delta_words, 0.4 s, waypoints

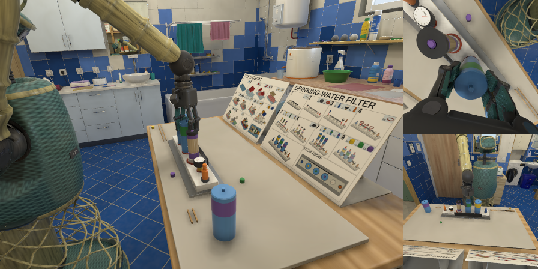R -70 284 797, 1 100 1, -75 0 66, 54. Base. Camera 431, -2 37 93, 100 5 0

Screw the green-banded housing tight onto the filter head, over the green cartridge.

R right 0 cw 5 close 8 B500500500
